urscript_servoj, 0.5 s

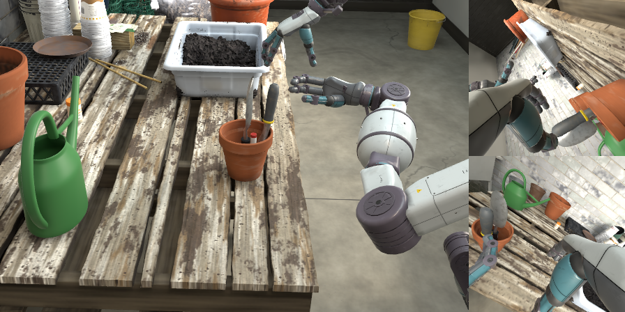R joints 25 114 3 118 81 -40 43, 677 -458 257, 0 0 -100, 100 0 0, 119, tips 21 -14 152, 30 130 154, 6 130 155. L joints 92 3 -88 114 -36 -87 -17, 657 -258 242, 94 33 12, -33 94 1, 62, tips 21 -17 153, 30 -99 155, 6 -99 154. Torso joints 279. Camera 830 1143 888, 1 -85 -52, -100 -2 2
servoj([0.4322, 1.9914, 0.0497, 2.0594, 1.4203, -0.7065, 0.7582]) # right
rq_move(0) # right
set_thumb([0.021, -0.014, 0.152]) # right
set_index([0.030, 0.130, 0.154]) # right
set_middle([0.006, 0.130, 0.155]) # right
servoj([1.6121, 0.0585, -1.5318, 1.9820, -0.6255, -1.5183, -0.3009]) # left
rq_move(122) # left
set_thumb([0.021, -0.017, 0.153]) # left
set_index([0.030, -0.099, 0.155]) # left
set_middle([0.006, -0.099, 0.154]) # left
set_torso([0.279])

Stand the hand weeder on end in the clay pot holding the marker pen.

halt
